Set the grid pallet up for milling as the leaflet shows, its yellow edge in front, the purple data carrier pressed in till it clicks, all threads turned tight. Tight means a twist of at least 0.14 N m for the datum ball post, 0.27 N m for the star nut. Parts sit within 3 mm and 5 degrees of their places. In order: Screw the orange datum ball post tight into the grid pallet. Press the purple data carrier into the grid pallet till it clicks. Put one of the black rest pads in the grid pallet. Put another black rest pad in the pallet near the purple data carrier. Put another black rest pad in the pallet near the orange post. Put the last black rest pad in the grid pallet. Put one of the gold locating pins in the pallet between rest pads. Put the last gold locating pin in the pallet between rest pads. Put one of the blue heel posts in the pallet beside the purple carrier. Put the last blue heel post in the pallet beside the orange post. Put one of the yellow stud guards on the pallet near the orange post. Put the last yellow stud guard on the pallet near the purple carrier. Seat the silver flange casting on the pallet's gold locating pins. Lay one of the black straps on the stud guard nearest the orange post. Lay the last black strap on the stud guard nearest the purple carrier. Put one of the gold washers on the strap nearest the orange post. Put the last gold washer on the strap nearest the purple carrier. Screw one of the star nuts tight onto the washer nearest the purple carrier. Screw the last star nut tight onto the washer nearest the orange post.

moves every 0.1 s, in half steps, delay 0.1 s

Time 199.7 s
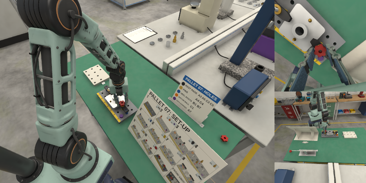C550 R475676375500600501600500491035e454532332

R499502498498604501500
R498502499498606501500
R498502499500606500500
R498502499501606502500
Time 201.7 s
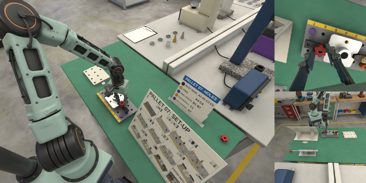C550 R475676375501600500407500536035e422543345

hold
hold
R500500500
R500500500500496500500
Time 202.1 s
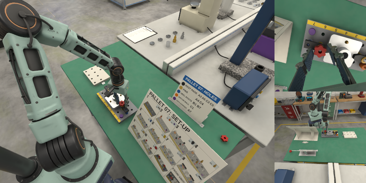C550 R475676375501600500407500537045e422543345

R500500500500464500500
R500500500500422500500
R502498499500400500500
R502498499500394500500
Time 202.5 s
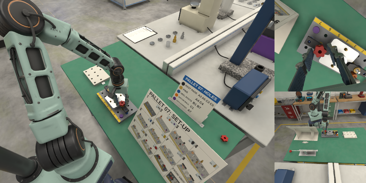C550 R475676375500600500401500489045e427540343

R500500500500394500500e533484486
R500500500500394500500
R500500500500394500500
R500498500500392500500
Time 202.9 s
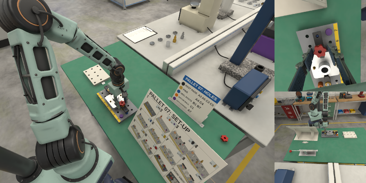C550 R475677375500600500440500420045e435536340

R500500500500394500500
R500500500500394500500
R500500500500394500500
R500498500500394500500
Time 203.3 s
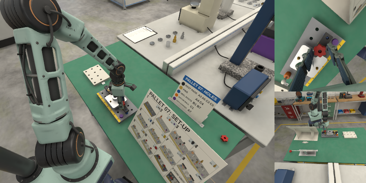C550 R475676375500600500516500401045e443534337

R500500500500396500500
R500500500500392500500
R500500500500394500500
R500500500500396500500
